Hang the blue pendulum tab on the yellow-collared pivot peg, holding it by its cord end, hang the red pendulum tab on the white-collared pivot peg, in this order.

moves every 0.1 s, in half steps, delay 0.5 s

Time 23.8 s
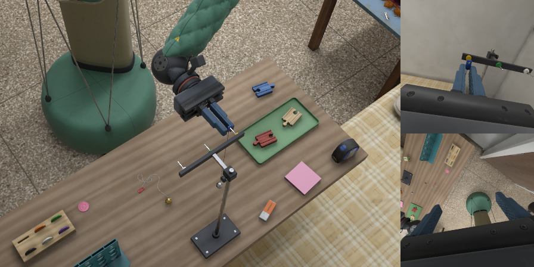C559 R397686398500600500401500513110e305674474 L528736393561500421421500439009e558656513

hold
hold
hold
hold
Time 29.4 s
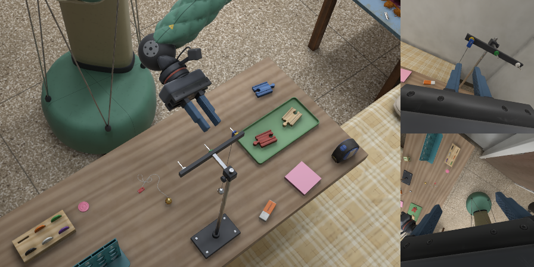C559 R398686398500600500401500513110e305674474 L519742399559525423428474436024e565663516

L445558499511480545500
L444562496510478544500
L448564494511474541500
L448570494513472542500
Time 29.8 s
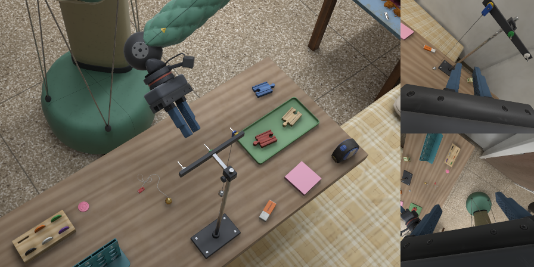C559 R397686398500600500401500513110e305674474 L509751400554547430446456428024e567670511

L450570495513472540500e480542443
L452570494514470538500e480546443
L454574493516470539500
L458574494517468536500
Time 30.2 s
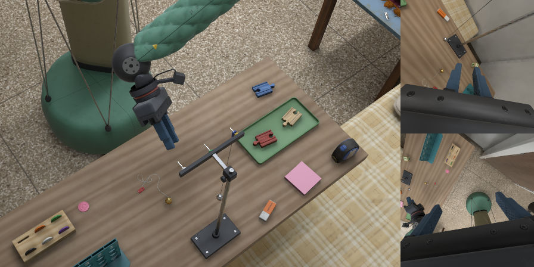C559 R397686398500600500401500513110e305674474 L496767399544570444479448417024e565675502

L462576497518466533500
L466576497520466531500e472538449
L471574499521466528500e464526450
L477566501519470525500e468528455
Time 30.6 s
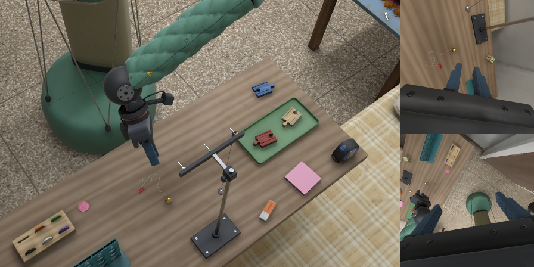C559 R397686398500600500401500513110e305674474 L486783397531587461513455411024e560682491

L484554503517474521500e480536463
L489546505516476517500e477526466
L491538504512480512500e472512469
L495526504508486509500e476512475
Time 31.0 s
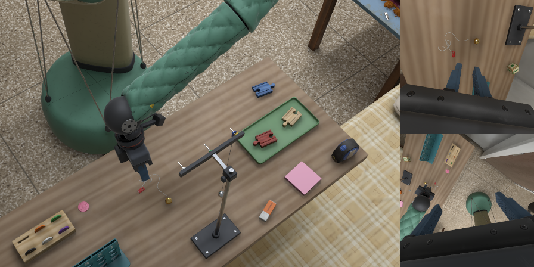C559 R397686398500600500401500513110e305674474 L478800395516597481545476414024e556690482

L497516503507490506500e488520481
Le491520484
hold
hold
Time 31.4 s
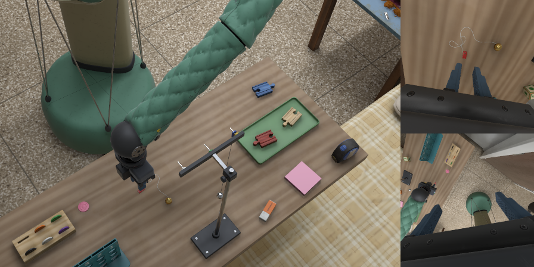C559 R398686398500600500401500513110e305674474 L475813396504600496564494423024e552694475

hold
hold
hold
hold
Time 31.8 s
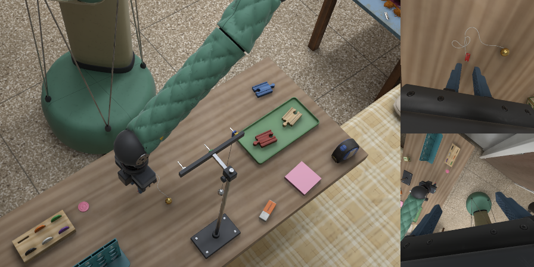C559 R397686398500600500401500513110e305674474 L474817396501600500568500427024e550695473

hold
hold
hold
hold
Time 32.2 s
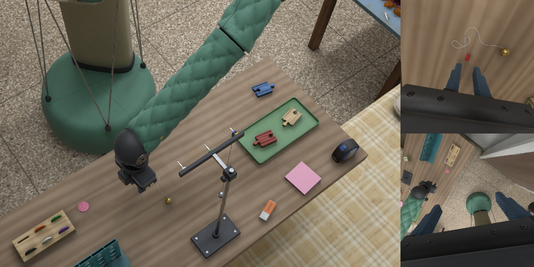C559 R397686398500600500401500513110e305674474 L474817396501600500568500427024e550695474

hold
hold
hold
hold
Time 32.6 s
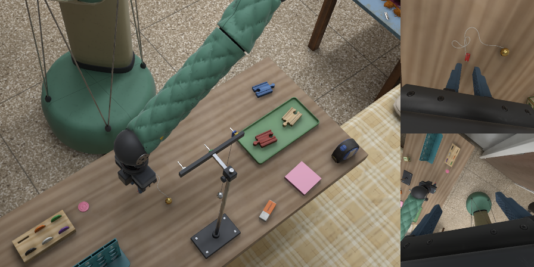C559 R397686398500600500401500513110e305674474 L474817396501600500568500427024e550695474

hold
hold
hold
hold
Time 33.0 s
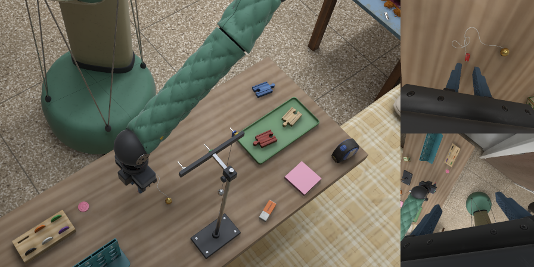C559 R397686398500600500401500513110e305674474 L474817396501600500568499427024e550695474

hold
hold
hold
hold
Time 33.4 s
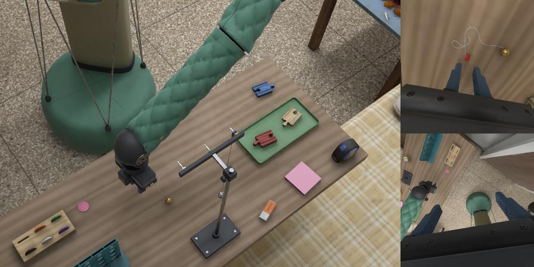C559 R397686398500600500401500513110e305674474 L474817396501600500568499427024e550695474

hold
hold
hold
hold
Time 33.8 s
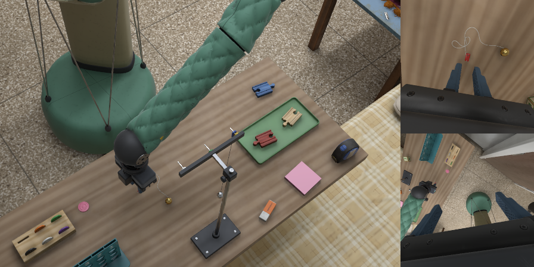C559 R397686398500600500401500513110e305674474 L474817396501600500568499427024e550695474

hold
hold
hold
hold
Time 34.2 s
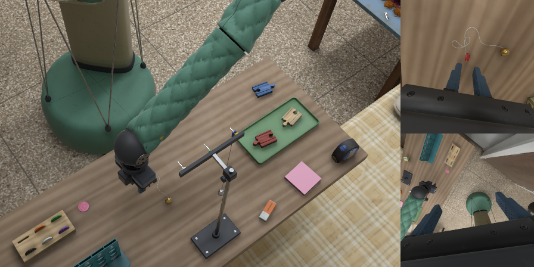C559 R397686398500600500401500513110e305674474 L474817396501600500568499427024e550695474

hold
L497512503
L497526503501500502500
L497532503
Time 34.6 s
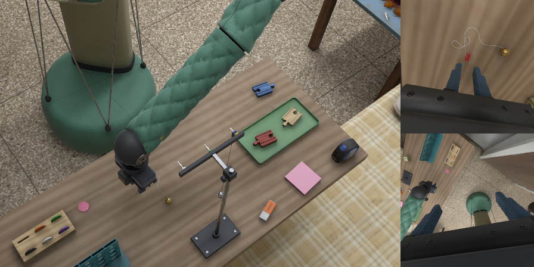C559 R397686398500600500401500513110e305674474 L474817396501600500568499427024e550695474

L499530503
L497524503
L497518503
L499512503
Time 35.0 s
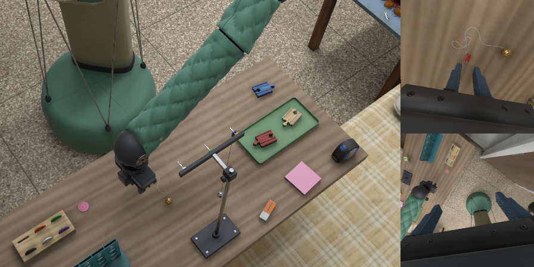C559 R397686398500600500401500513110e305674474 L474819396501600500568500427024e550695473

L501508502
hold
L499500503
hold
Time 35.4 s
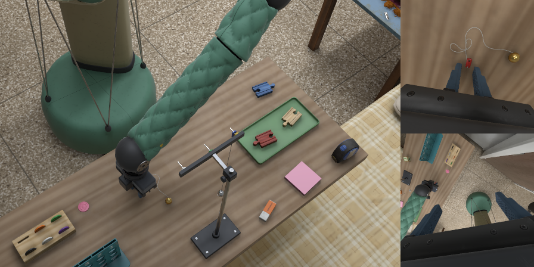C559 R397686398500600500401500513110e305674474 L474825396500600501568501427024e549699471

hold
hold
hold
hold
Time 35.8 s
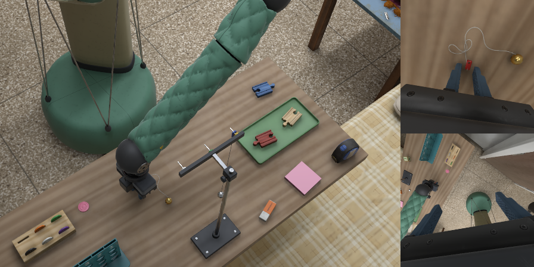C559 R397686398500600500401500513110e305674474 L474827396500600500568500427024e548700470

hold
hold
L499498503500500500476
hold
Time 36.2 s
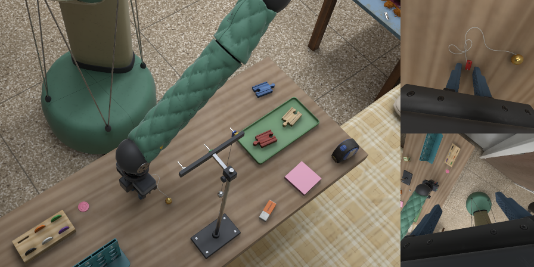C559 R397686398500600500401500513110e305674474 L474828396500600500568500427024e548700470

hold
hold
L498498501
hold
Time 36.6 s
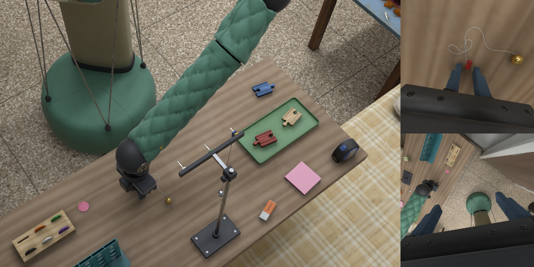C559 R397686398500600500401500513110e305674474 L474828396500600500568500427024e548700470

L498496501
L498490501
L501478502
L507452501497506497500
L513428499491510493500
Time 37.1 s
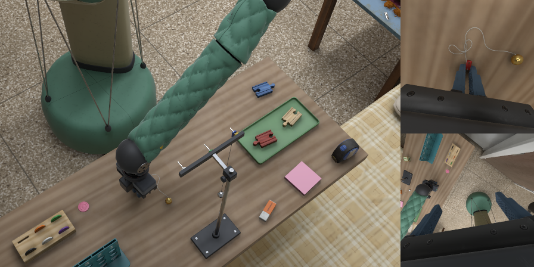C559 R397686398500600500401500513110e305674474 L474828396500600500568500427009e548700470

L518402497486516488500
L524386494485524485500
L531378491483528481500
L537376489480530478500
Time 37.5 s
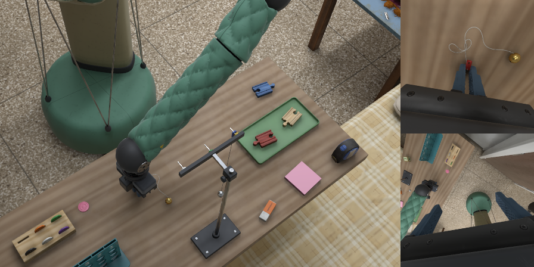C559 R397686398500600500401500513110e305674474 L474826396500600500568500427009e549699471

L538378488481530475500e509454537
L538374488482530473500e507456538
L537380489484528472500
L537382489483528470500
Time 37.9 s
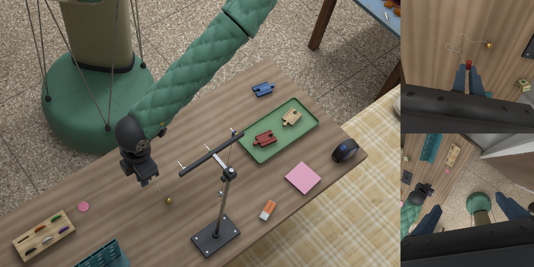C559 R397686398500600500401500513110e305674474 L479804394508599489555487418009e552689478

L529398492485526469500
L522412495485526469500
L516430496487526469500
L510446498489526468500e486478504
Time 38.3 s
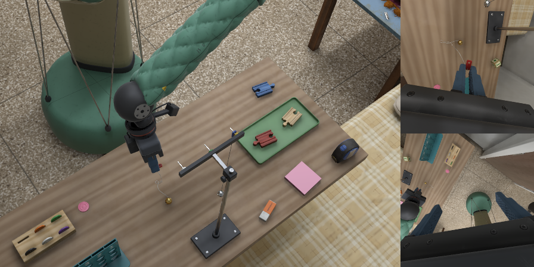C559 R397686398500600500401500513110e305674474 L488778391521594472532467411009e557677490

L504452500488524466500
L501456502488522466500
L499456503490522465500
L498454501491520463500e485490489
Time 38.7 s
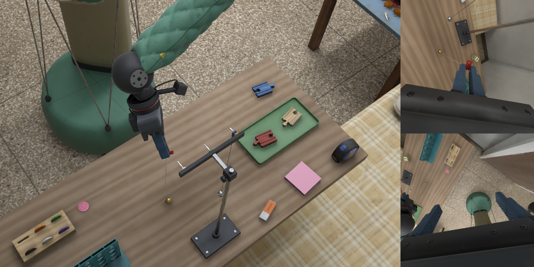C559 R397686398500600500401500513110e305674474 L494757389533584456504452412009e557667500

L501456497491518463500e492508482
L503460492491518463500e487502479
L503468486493516462500e488510472
L502476484492514460500e483514466
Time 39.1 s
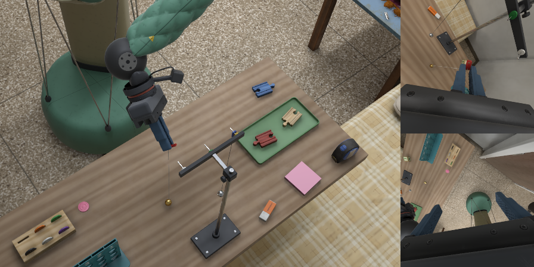C559 R397686398500600500401500513110e305674474 L495748389543570443476448418009e555660503

L503486481492514460500e480512463
L503490481493514457500e485520459
L504494483494510459500e486528456
L506496482493508457500e487534453
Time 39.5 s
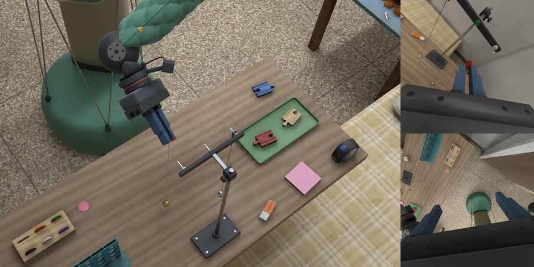C559 R397686398500600500401500513110e305674474 L496739387551552432451453427009e553658504

L505496481495508457500e484530452
L503496481495506458500e485532454
L502496484494504461500e479524457
L503496488495502467500e482522462
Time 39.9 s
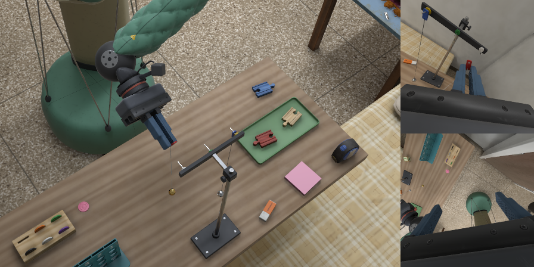C559 R397686398500600500401500513110e305674474 L497737383557532425432468434009e552660499

L501494491497502477500e489524468
L498496496498500486500e496526476
L500496500
hold
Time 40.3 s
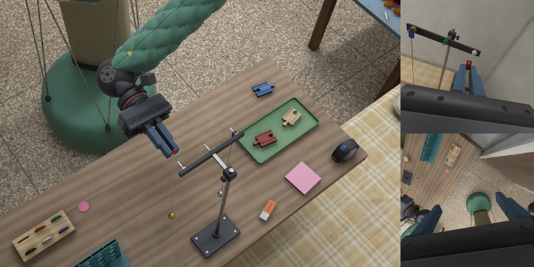C559 R398686398500600500401500513110e305674474 L498737378560511421422489439009e550666492

hold
hold
hold
hold
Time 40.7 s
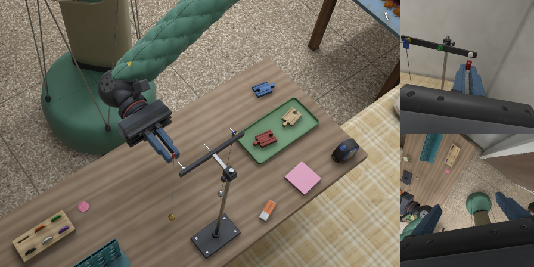C559 R397686398500600500401500513110e305674474 L499737376561500421421500439009e549670488

hold
hold
hold
hold
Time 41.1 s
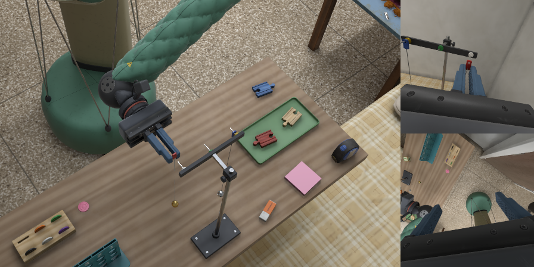C559 R397686398500600500401500513110e305674474 L499737376561500421421500439009e550670488

hold
hold
hold
hold
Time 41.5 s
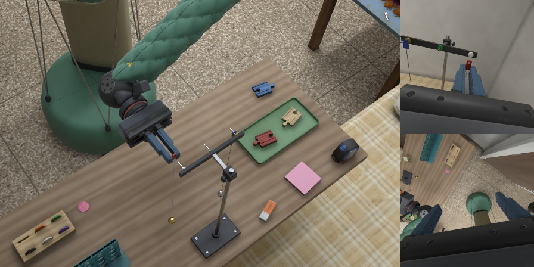C559 R397686398500600500401500513110e305674474 L499737376561500421421500439009e550670488

hold
hold
hold
hold
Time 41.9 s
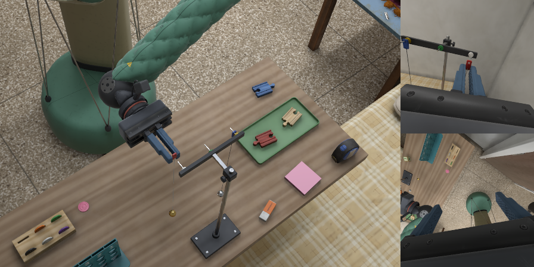C559 R397686398500600500401500513110e305674474 L499737376561500421421500439009e550670488

hold
hold
L498494501
L501492497
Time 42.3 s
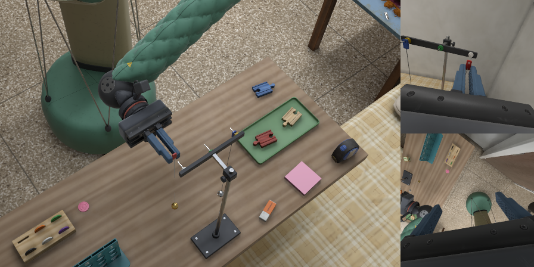C559 R397686398500600500401500513110e305674474 L499737376561500421421500439009e550670488

L500490496
L500490494
L500490494
L502492495
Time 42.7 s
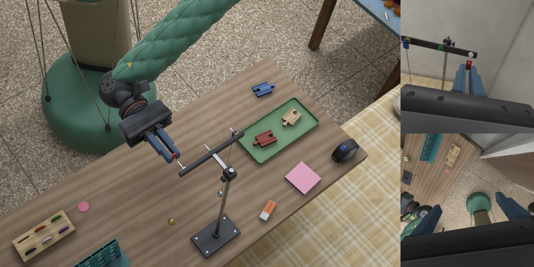C559 R397686398500600500401500513110e305674474 L499737376561500421421500439009e550670488

L503496497
L503498497
L503498497
L501498497
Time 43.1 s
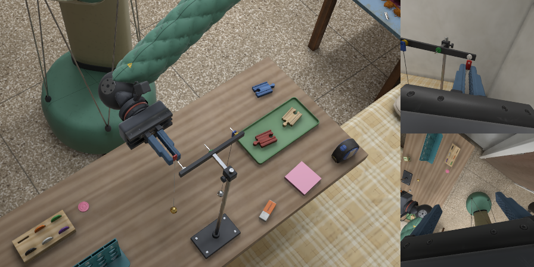C559 R397686398500600500401500513110e305674474 L499736374561500421421500439009e549670488

L499498498
L499496498
L501496497
L502496499
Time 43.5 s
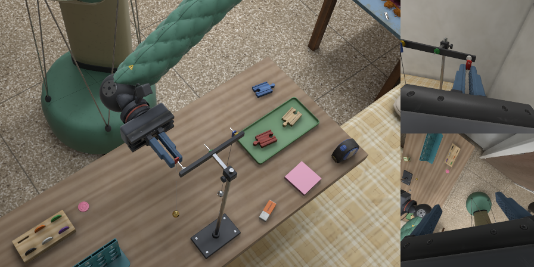C559 R397686398500600500401500513110e305674474 L500736372561500421421500439009e549670488

hold
hold
hold
hold
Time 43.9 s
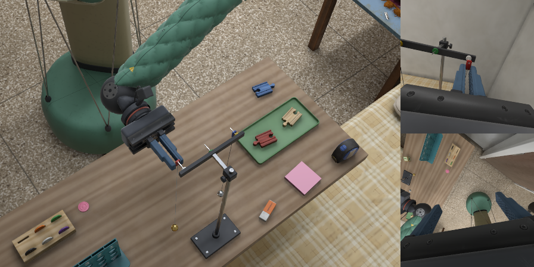C559 R397686398500600500401500513110e305674474 L501736371561500421421500439009e549670487

hold
L497494503
hold
hold
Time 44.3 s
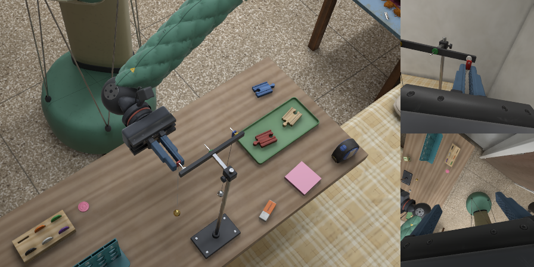C559 R397686398500600500401500513110e305674474 L501736371561500421421500439009e549670487

hold
hold
hold
hold
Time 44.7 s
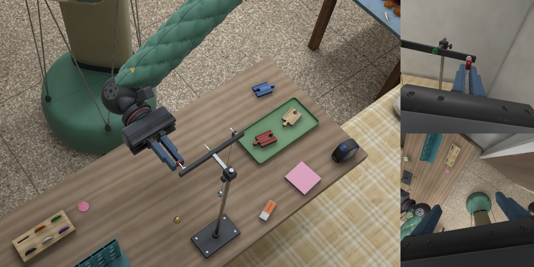C559 R397686398500600500401500513110e305674474 L501736371561500421421500439009e549670487

hold
hold
hold
hold
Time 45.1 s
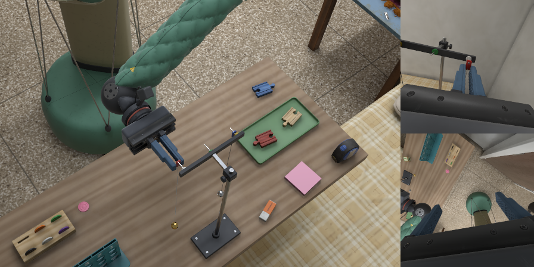C559 R397686398500600500401500513110e305674474 L501736371561500421421500439009e549670487

hold
hold
hold
hold
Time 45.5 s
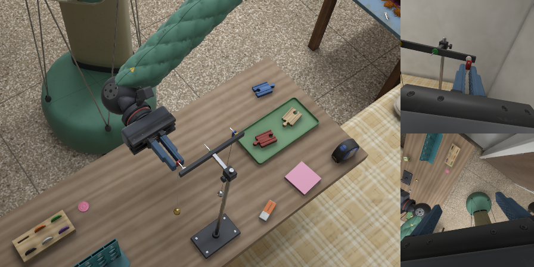C559 R397686398500600500401500513110e305674474 L501736371561500421421500439009e549670487

hold
hold
hold
hold
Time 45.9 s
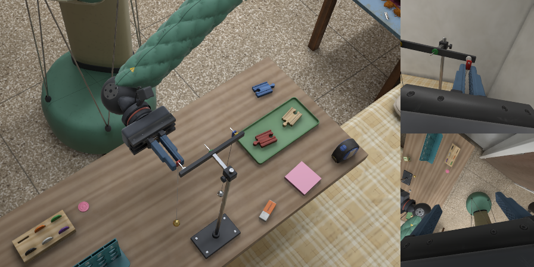C559 R397686398500600500401500513110e305674474 L501736371561500421421500439009e549670487

L500496500
L501496497
L503496497
L504496498
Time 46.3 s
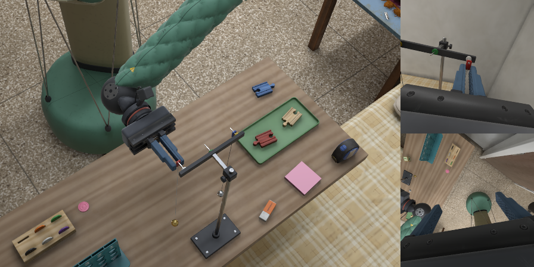C559 R397686398500600500401500513110e305674474 L501736371561500421421500439009e549670487

L504496498
L503496497
L501496497
L501496497
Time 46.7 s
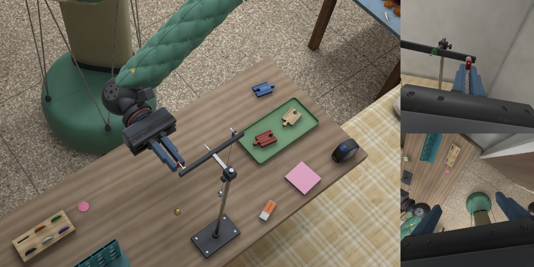C559 R397686398500600500401500513110e305674474 L501736370561500421421500439009e549670487

hold
hold
hold
hold
